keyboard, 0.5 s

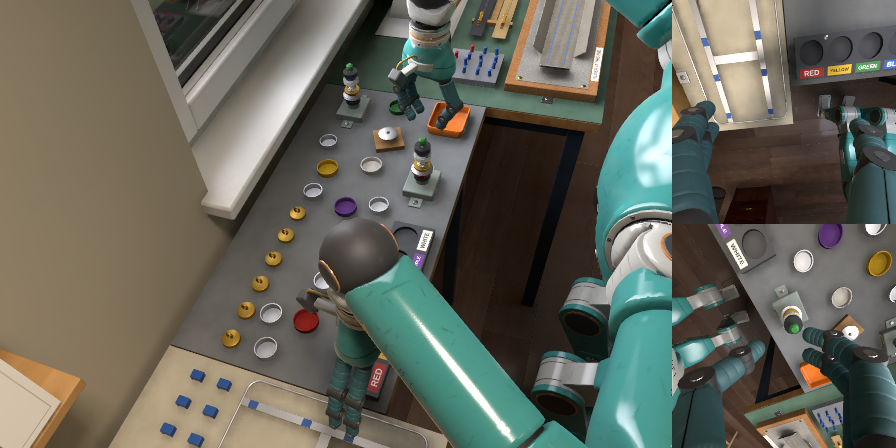R 87 643 759, 0 100 0, -72 0 69, 37, tips 0 -28 146, 12 26 147, -12 26 147. L -24 659 311, 0 100 0, 50 0 86, 126, tips 0 75 145, 12 -74 147, -12 -74 147. Base. Camera 834, -8 77 64, 99 11 0

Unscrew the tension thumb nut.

R> a8 f11 w11 e20
